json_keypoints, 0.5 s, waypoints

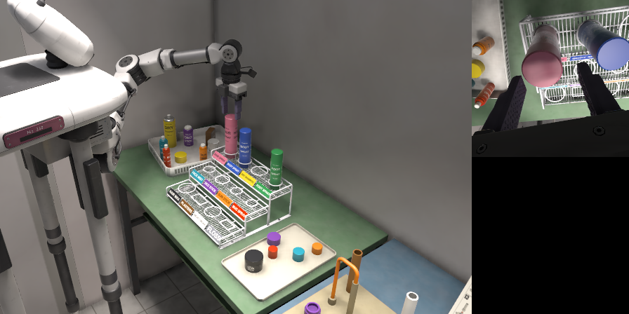R 706 -129 289, 1 0 -100, -12 -99 0, 57. Base. Camera -381 -1081 958, 66 56 -51, 65 -76 1
{"arm": {"points": [705.0, -128.6, 409.2, 711.0, -90.7, 289.1, 701.6, -167.4, 289.3]}, "base": [0.0, 0.0, 0.000]}

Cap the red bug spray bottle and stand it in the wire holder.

{"arm": {"points": [648.2, -218.6, 422.2, 653.4, -184.3, 302.2, 645.0, -253.1, 302.2]}, "base": [-0.4, -0.1, 0.000]}
